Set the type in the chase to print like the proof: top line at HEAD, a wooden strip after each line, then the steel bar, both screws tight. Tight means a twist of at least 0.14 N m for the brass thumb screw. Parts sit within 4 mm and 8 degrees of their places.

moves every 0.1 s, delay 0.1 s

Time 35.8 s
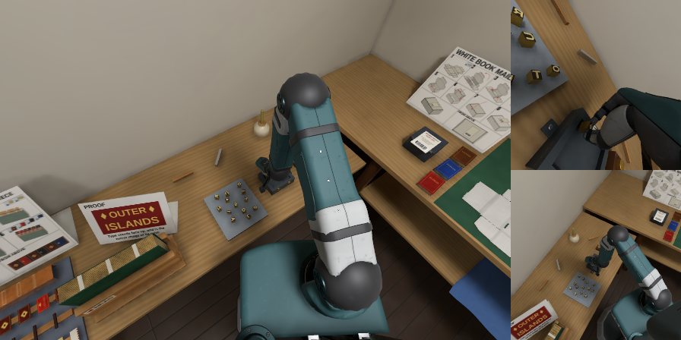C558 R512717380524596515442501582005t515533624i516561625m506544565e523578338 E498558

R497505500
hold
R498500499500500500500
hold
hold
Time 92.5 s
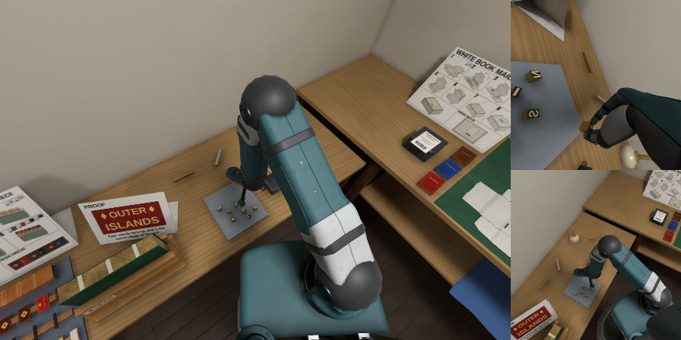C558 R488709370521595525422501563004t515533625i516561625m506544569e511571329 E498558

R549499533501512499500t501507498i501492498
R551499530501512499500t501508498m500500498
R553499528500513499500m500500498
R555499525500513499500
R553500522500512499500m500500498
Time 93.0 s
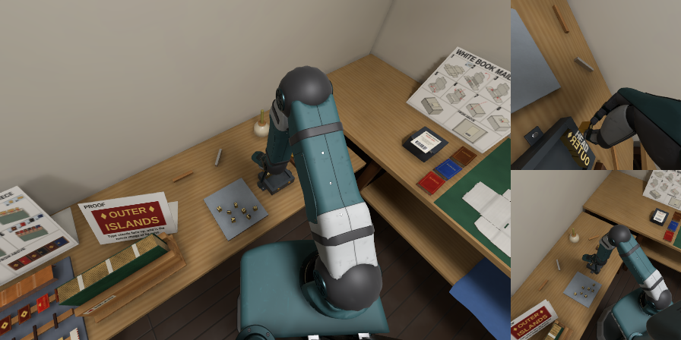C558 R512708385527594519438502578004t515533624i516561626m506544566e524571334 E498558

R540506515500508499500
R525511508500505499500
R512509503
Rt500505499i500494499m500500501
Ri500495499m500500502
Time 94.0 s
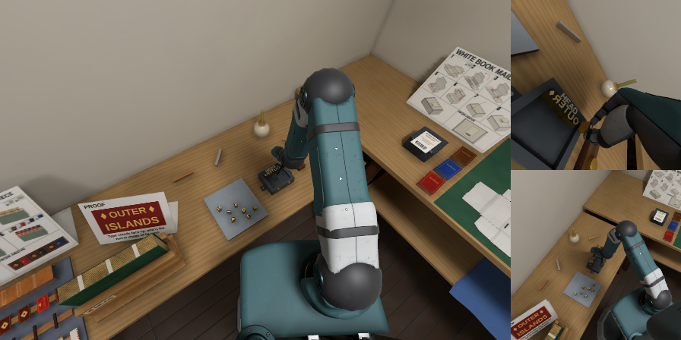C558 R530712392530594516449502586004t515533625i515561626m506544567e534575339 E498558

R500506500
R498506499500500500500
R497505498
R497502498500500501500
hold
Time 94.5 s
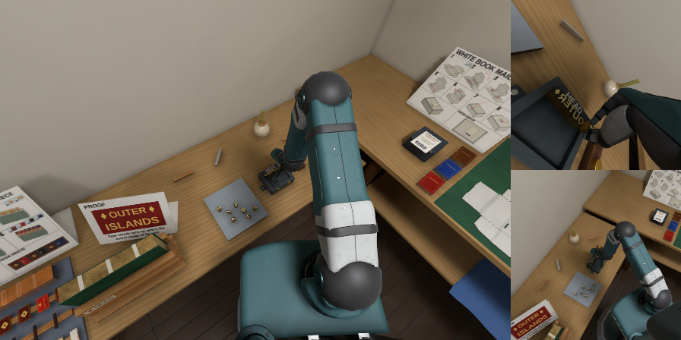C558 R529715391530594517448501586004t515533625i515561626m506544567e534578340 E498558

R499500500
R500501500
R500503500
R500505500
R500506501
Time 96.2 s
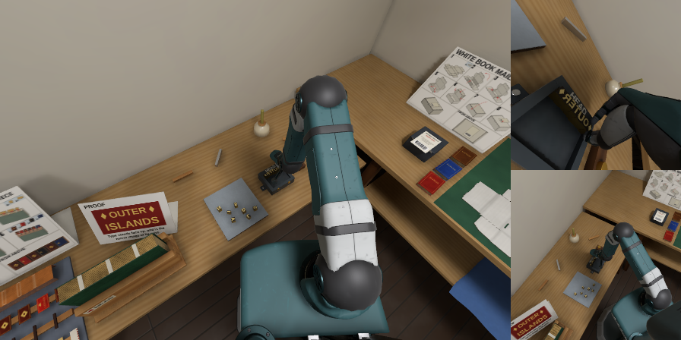C558 R529718392529594517448501586009t515530625i515564626m506544567e533581341 E498558

Rm500500502
Rm500500502
R500496500t500501500m500500502
R500490500i500499500m500500502
R496485502m500500502
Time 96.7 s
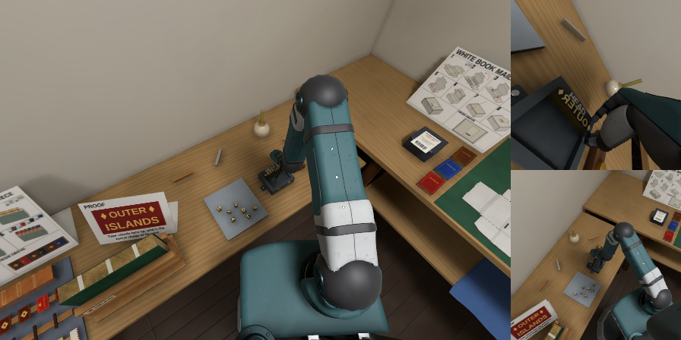C558 R529717391529594517448501586013t515527625i516567626m506544571e533580341 E498558

R488485505499500502500m500500502
R476489508499500504500m500500502
R461495512498500506500m500500502
R452499514498500507500
R448500513498499507500
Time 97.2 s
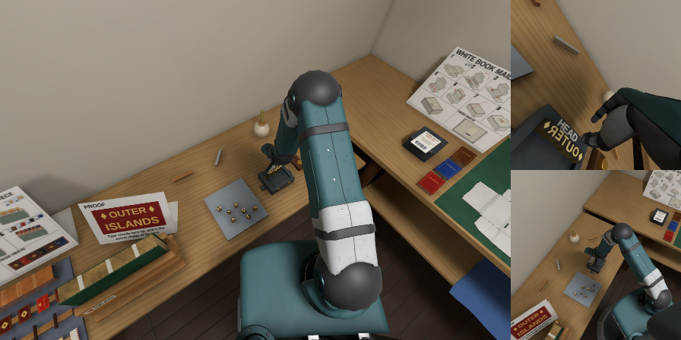C558 R513711397522597514448499585012t515527625i516566626m506544574e526577338 E498558

R445500510498499507500
R444500507497500507500
R443500504497500507500
R442500501497499507500
R441499499497499507500
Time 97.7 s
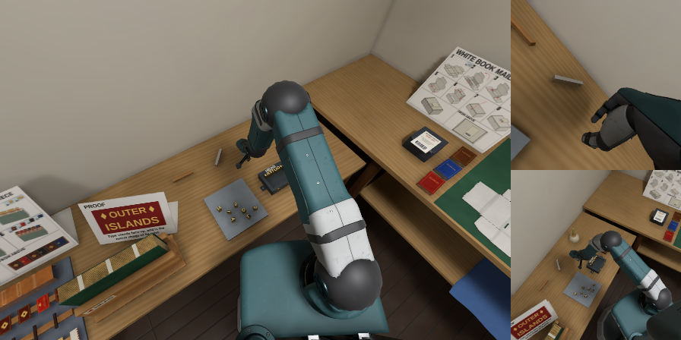C558 R485712400510599509447498585012t515527625i516566626m506544574e515581336 E498558

R440500497497500507500
R440500494496500507500
R440500491496499506500
R439500488496499506500
R439500485496500507500
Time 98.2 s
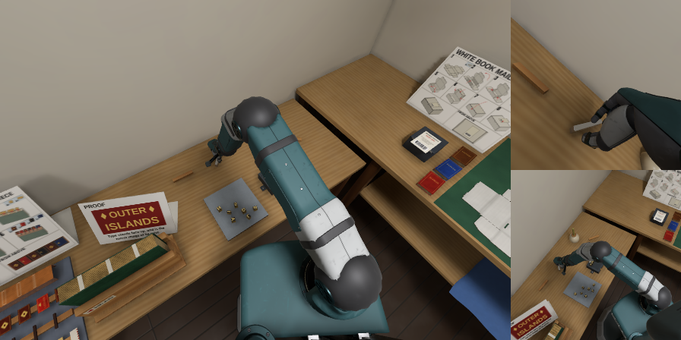C558 R452712397498600502447498585012t515527625i516566626m506544574e500587332 E498558

R439500482496500506500
R440501479495499506500
R446508479496499505500
R457519482497499504500
R471526487498500503500
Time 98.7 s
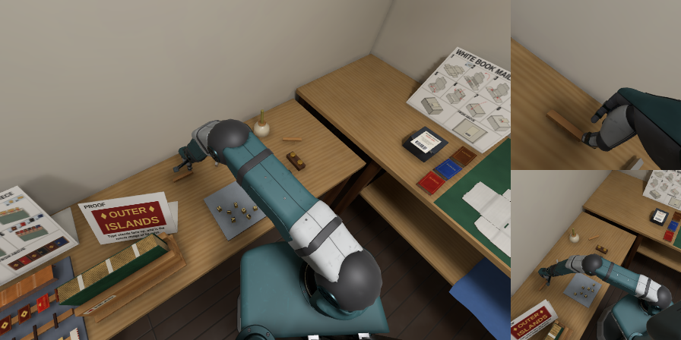C558 R419716386488599492446500584012t515527625i516566626m506544574e485599325 E498558

R486526493
R495519497500500501500
R499509499
hold
hold
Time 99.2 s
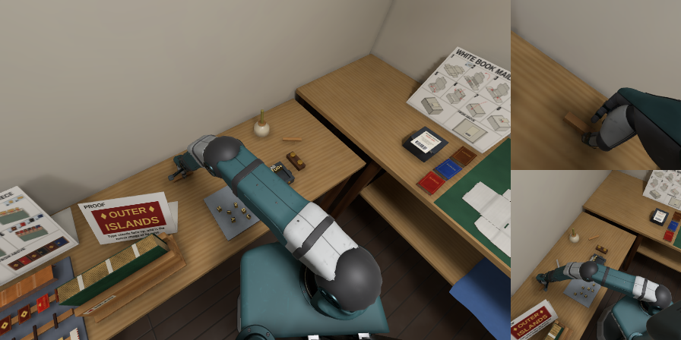C558 R415724384486599491446500584012t515527625i516566626m506544574e483608324 E498558

hold
R499505499t500506500i500494500
R497510498499501501500
R498508499t500507500i500493500
R499503500501499500500t500506500i501493500
R499500499504491495500t500503499i500497499
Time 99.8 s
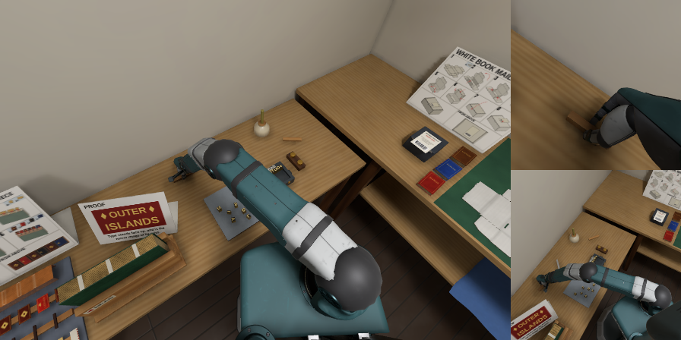C558 R414727383486599491447500585005t515532625i516561626m506544574e482610324 E498558

R498501498507483490500m500500499
R498501498511477487500
R498500497514474487500m500500498
R498500497516473488500
R498501497517473489500
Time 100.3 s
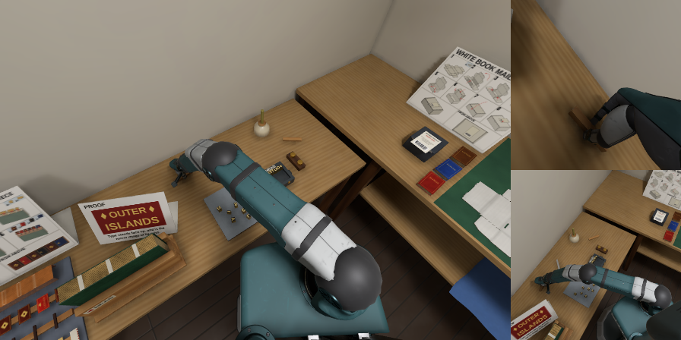C558 R414727383504600506422500562005t516533625i515561626m506544573e481611323 E498558

R499501496517475491500
R500501496516480493500
R500501497510488496500
R500500499
hold
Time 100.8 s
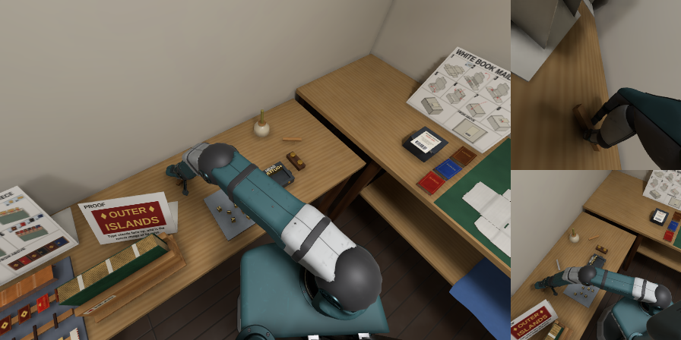C558 R414728383510592537403500526005t516533625i515561626m507544572e479610321 E498558

hold
Rt499502499i500498499
Rt500501500i500499500
Rt500499500i500501500
Rt501497500i500503500
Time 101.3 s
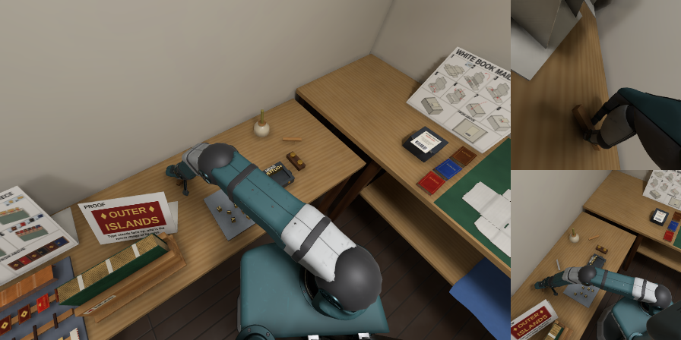C558 R414727383510592537404500526005t515532625i515561626m507544572e479610321 E498558

Rt500495500i499505500
Rt500496500
Rt500499500i500502500m500500501
hold
Rm500500502
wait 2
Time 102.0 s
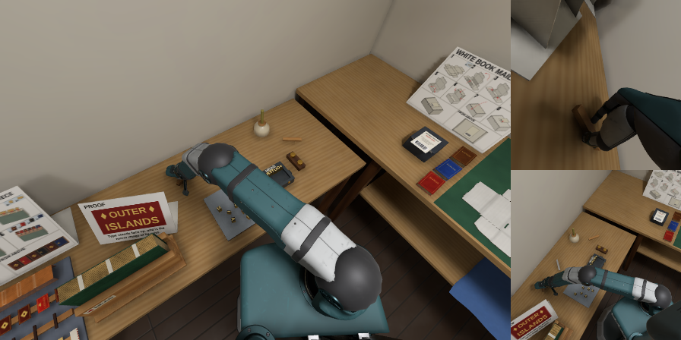C558 R414727383510592537404500526011t515528625i515565626m507544574e479610321 E498558

R500499501496504501500t500507500i500494500
R500499502493508502500
R501499501495506502500t500506500i501493500
Rt500502499i501497499
R500496500t500506498i501493498m500500499
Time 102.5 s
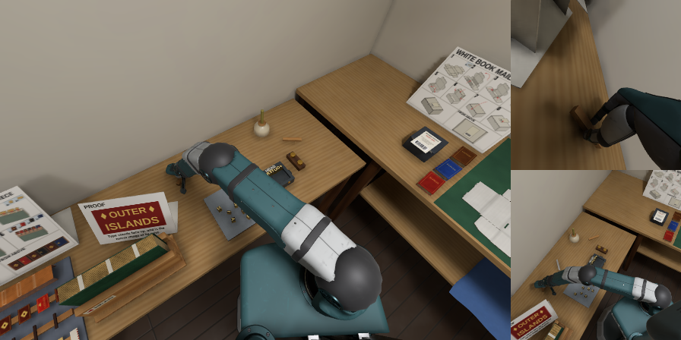C558 R414727383511595530406500534004t515533625i516561626m507544574e480610321 E498558

R500490500t501508497i501492497m500500497
R500480500t501509498
R502471501m500500497
R512467504500502500500m500500497
R525468508500504499500m500500497
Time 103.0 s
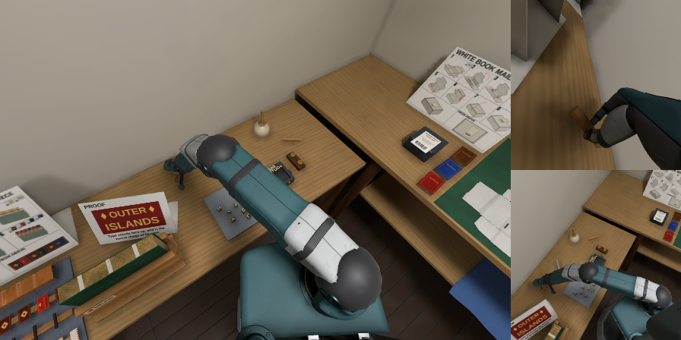C558 R415717383511595530406500534004t515534625i516560626m507544571e481603321 E498558

R542480512499506499500
R558493516499508499500i501492498m500500497
R564500516500509499500
R564500513500510499500m500500497
R564500509499510499500
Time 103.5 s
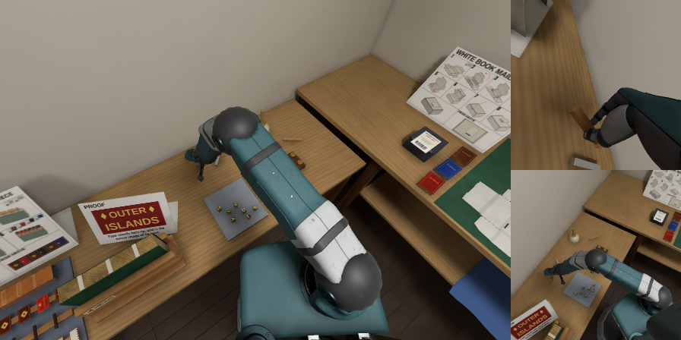C558 R445710390516595527413501549004t515534625i515560626m507544566e493585327 E498558

R565500506499510499500
R564500504499509499500
R562500501499509499500
R561500498499509499500
R561500495499509499500
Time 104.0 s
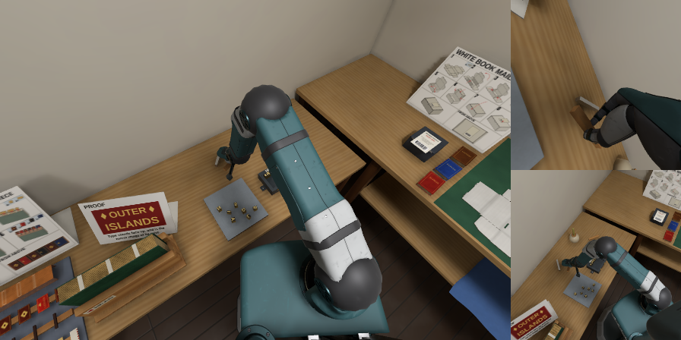C558 R479710391522595523423503564004t515534625i515560626m507544565e508578332 E498558

R559500493500510499500
R557500490500510499500
R556500487499509499500
R554500484499509499500
R552500482499509499500
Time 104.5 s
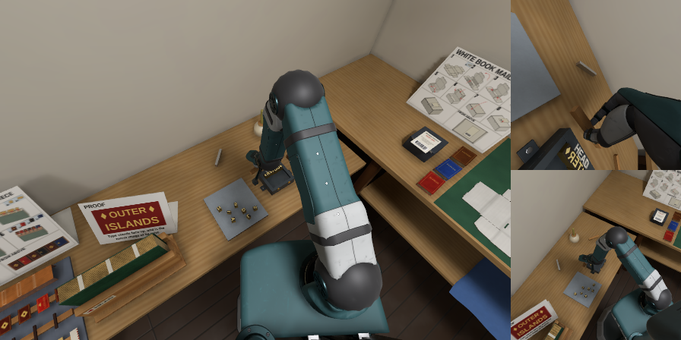C558 R506710385526595518434504575004t515534625i515560626m507544565e519573334 E498558

R548501482499509499500
R535507486499507499500
R521512491500504499500
R510509496
hold
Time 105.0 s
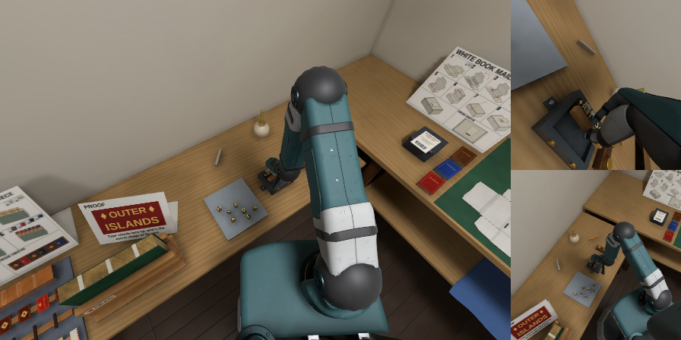C558 R524713377529595514444505583004t515534625i515560626m507544565e530573337 E498558

R502500500
hold
hold
hold
R500505500501500500500
R500509499502499499500
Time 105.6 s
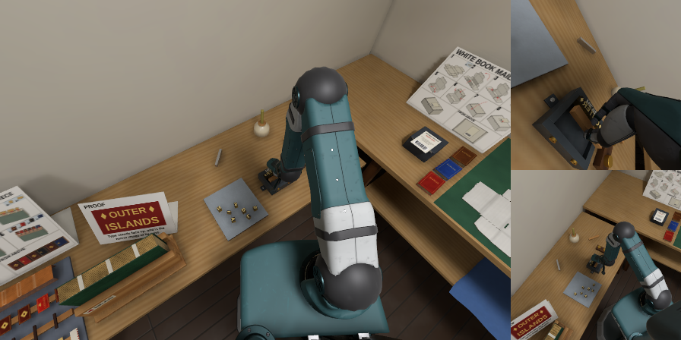C558 R525714377529595514444505583004t515534625i515560626m507544565e530574337 E498558

R500509499
R500506500
R500504500
R499502499500500500500
R500501500
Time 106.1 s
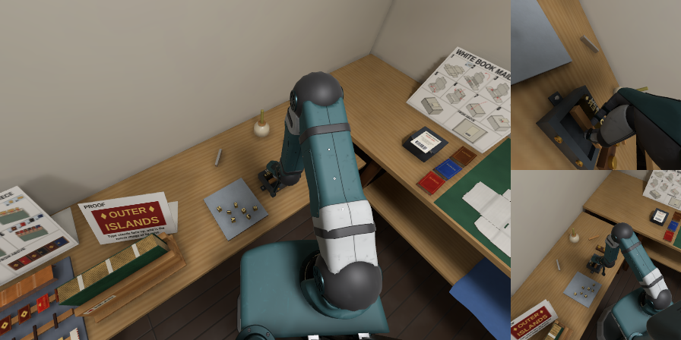C558 R525718377530594516443504582004t515534625i515560626m507544565e530578339 E498558

R501501501
R501503500
R500505499
R500505500
R500505500
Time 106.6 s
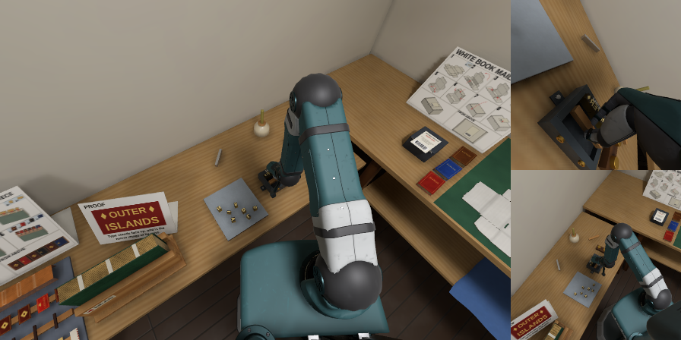C558 R525719377530594516443504582004t515534625i515560626m507544565e530580340 E498558

hold
hold
hold
Rt501504499i501496499
Rt500501500i500499500
Rt500498500i500502500
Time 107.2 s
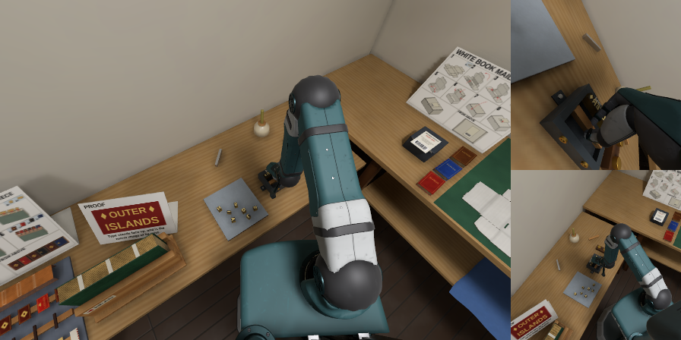C558 R525720377530594516443504582004t516533625i516560626m507544565e530580341 E498558

Rt500496500i499504500
Rt500493499i499507499m500500502
Rt500495499i500505499m500501504
Rm500500504
Rm499501504
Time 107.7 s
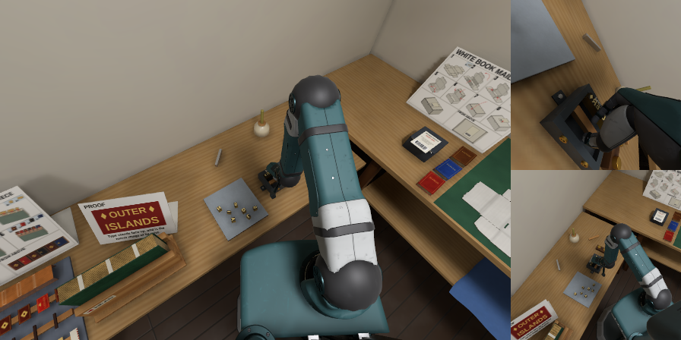C558 R525720377530594516443504582013t515527624i515565625m507545569e530580341 E498558

R500500499509500502500t500501500m499500502
R501499497523501505500i499503501m500500502
R502498494532502507500i499502501m500500502
R502497493535503509500i500499500m500500502
R501498496529503509500m500500502
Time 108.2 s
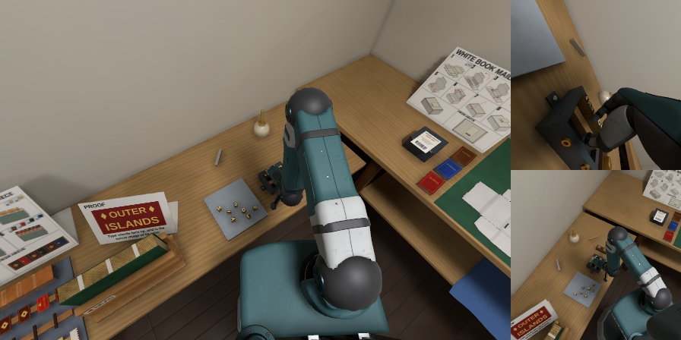C558 R525718377522582552448465577014t515528624i515568626m506544572e529597346 E498558

R498499502517501507500
R494500508508500504500m500499501
R492501511503499502500m500499501
R493500510
R496500507500500501500
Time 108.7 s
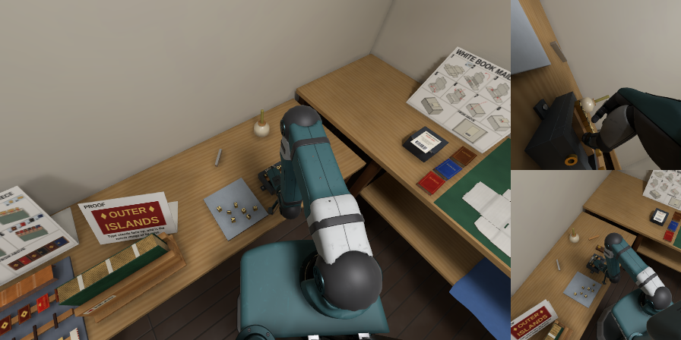C558 R522718381516574565451449571013t515528624i515566625m506543574e528606347 E498558

R498500504
hold
R499500500500500500500
hold
R500500500
hold
R501499499
R502498498499500499500
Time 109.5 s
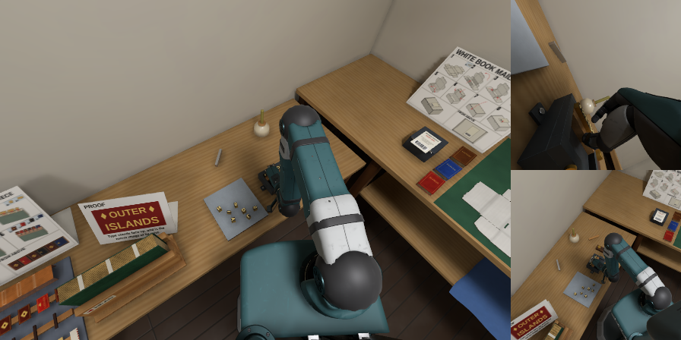C558 R521718382515575565451449571013t515527624i515566625m506543574e527605347 E498558

R501496498495500498500
R500493500489499496500
R500490502485498494500
R498488502484498495500
R491485497487499500500
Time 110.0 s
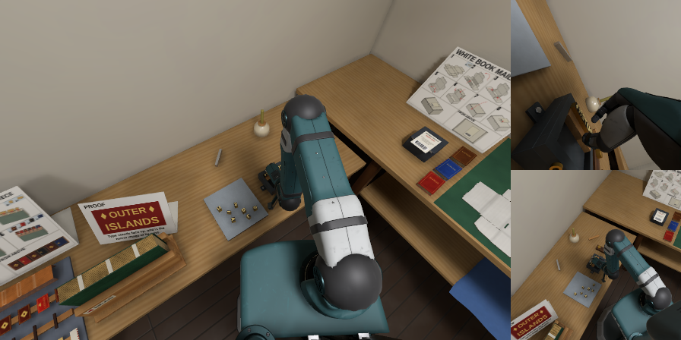C558 R522715382519582554448462576013t515527624i515566625m506543574e528594345 E498558

R482484491491500505500
R468490481490501511500
R457497473486502515500
R454501469484502515500
R455502466484503514500
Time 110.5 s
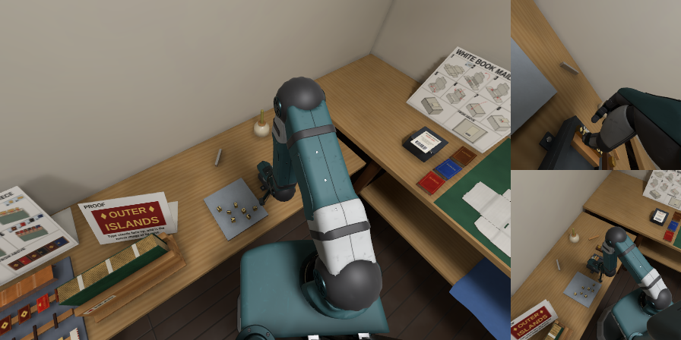C558 R508710373508594533452474584013t515527624i515566625m506543574e520579338 E498558

R458502464483504513500
R460503462483505512500
R464505461483505510500
R469508464485505508500
R480515475490504505500
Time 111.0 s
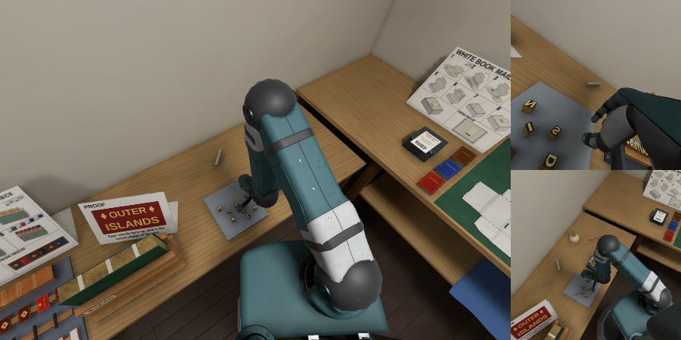C558 R486712352487599503463492593013t515527624i515566625m506543574e506575329 E498558

R490519487495502502500
R495513495498500501500
hold
hold
hold
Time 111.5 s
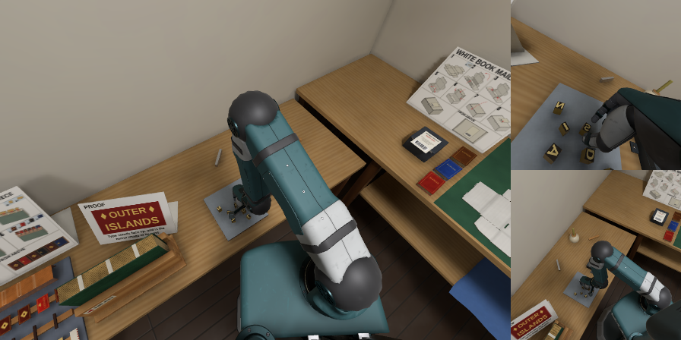C558 R481719345482598494467500594013t515527624i515566625m506543574e499580328 E498558

R498506501499503503500t500504500i500496500
R497511503498506505500
R498508503499504504500t500504500i500496500
R499503501500500500500t500504500i500495500
R499500499502492494500t500504500
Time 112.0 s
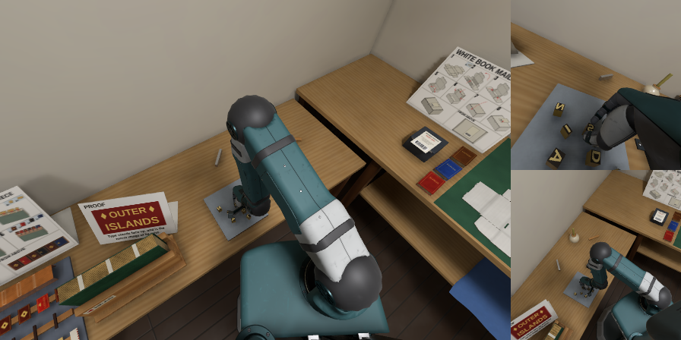C558 R479722345477597493472500596007t515531624i516563625m506543574e498584329 E498558

R498500499505483488500t500501500i500499500
R497500499507477485500i500499499m500500499
R496500499509474484500
R497500498511472485500m500500498
R497501497513472486500
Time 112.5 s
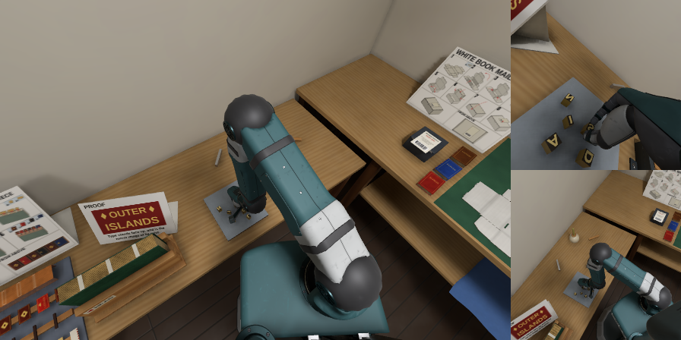C558 R479722345499600500442500582006t515532625i515562625m506544573e497581327 E498558

R498501496513475488500
R499501497511480491500
R499501498507488495500
hold
hold
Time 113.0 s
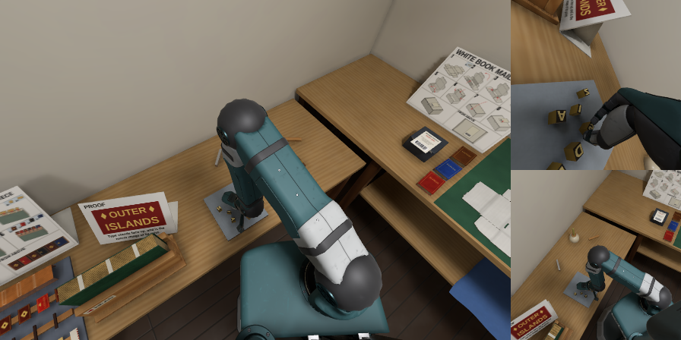C558 R479722345515596524415500552006t515532625i515561625m506544572e494583326 E498558

hold
R500496500t500505498i501496499m500500499
R500490500t500506498i501495499m500500497
R500481500t500506498i501494498m500500497
R502474502497503501500m500500497
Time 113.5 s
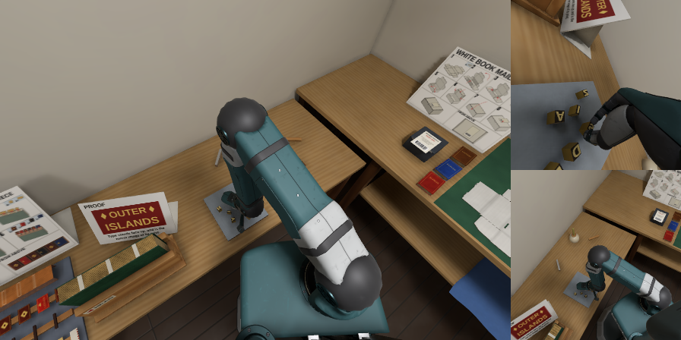C558 R479720345514596524414500552005t515533624i516561625m507544571e494581325 E498558

R507474509488517503500m500500497
R512478516478531506500m500500497
R516487521474541507500m500500497
R519496522473546506500
R521500522474548505500
